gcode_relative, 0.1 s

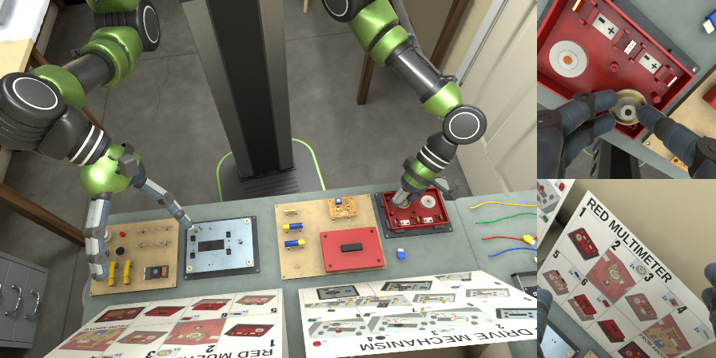R 523 -214 357, 78 15 -61, 51 -72 48, 126, tips 0 -75 146, 12 74 147, -12 74 147. L 430 302 53, 3 -6 -100, 44 -90 7, 17, tips 0 18 145, 12 -16 147, -12 -16 147. Base. Camera 731 -19 845, -48 1 -88, 20 98 -10

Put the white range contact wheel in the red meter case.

T2 G91 G1 X0.0 Y0.0 Z0.0 A0.0 B0.0 C0.0 S2.0
